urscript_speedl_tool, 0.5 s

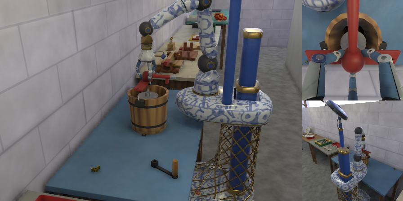R -30 509 1512, 0 100 1, -70 1 -72, 47, tips 0 -31 146, 27 16 146, -28 16 146. Base. Camera 814, -1 40 92, 100 2 0

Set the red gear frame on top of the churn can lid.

speedl(in_tool([0.001, 0.001, 0.027, 0.00, 0.00, 0.00]), a=5)
rq_move(198)
set_thumb([0.000, -0.002, 0.002])
set_index([-0.001, -0.001, -0.002])
set_middle([0.000, 0.000, 0.000])
set_base([0.000, 0.000, 0.000])
